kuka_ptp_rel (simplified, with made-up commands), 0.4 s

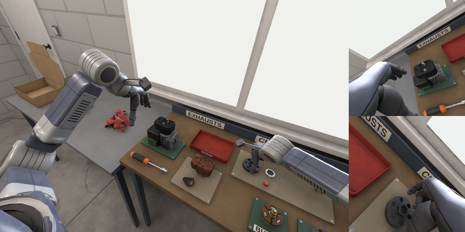R joints 30 77 -98 73 47 -56 60, 637 -141 891, 0 0 -100, 100 -4 0, 57, tips 15 -2 125, 15 96 126, 7 43 74, -10 40 67, -21 39 60. L joints 57 76 -50 100 60 -98 25, 517 304 1126, 0 0 -100, -100 0 0, 96, tips 15 12 123, 21 -106 124, 4 -106 125, -13 -107 122, -28 -104 102. Torso joints 599. Base. Camera 116 30 1474, 75 27 -61, 34 -94 0

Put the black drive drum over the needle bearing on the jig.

R: PTP_REL {A1 -0.37, A2 -1.76, A3 -0.56, A4 -1.28, A5 -1.63, A6 1.28, A7 0.38}
R: GRIP(56.6)
